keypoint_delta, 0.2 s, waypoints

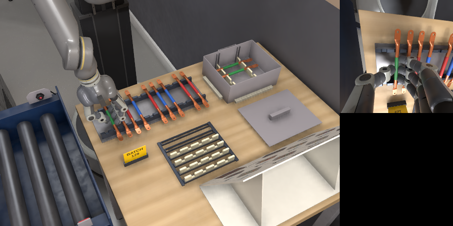R -202 836 721, 16 98 8, 88 -17 44, 4, tips 0 -14 175, 30 13 178, 0 13 178, -30 13 178. Base. Camera 1714, -1 75 66, 100 1 0

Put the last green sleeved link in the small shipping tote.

R500500500505499502497501498t500512494i500492497m500492497r500492496 B500500500
